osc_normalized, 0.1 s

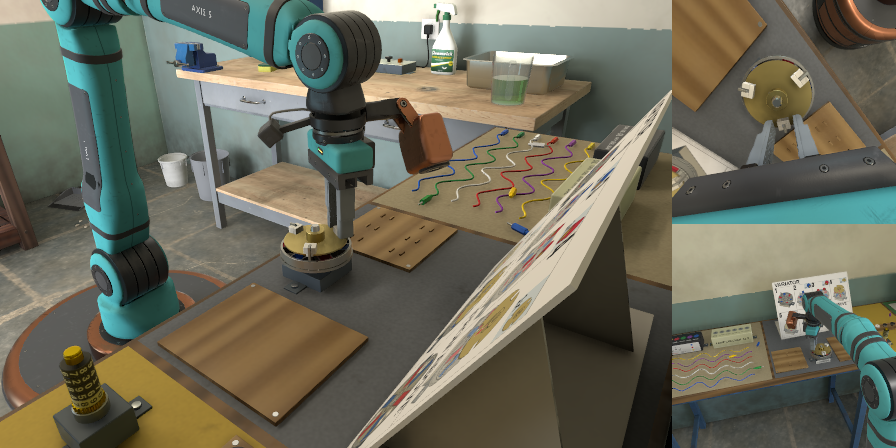R 684 -57 71, 0 0 -100, -81 59 0, 26. Camera 1003 -559 371, -49 75 -45, 85 53 -3

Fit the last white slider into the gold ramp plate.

[0.000, 0.000, 0.044, 0.000, 0.000, 0.000, 0.52]
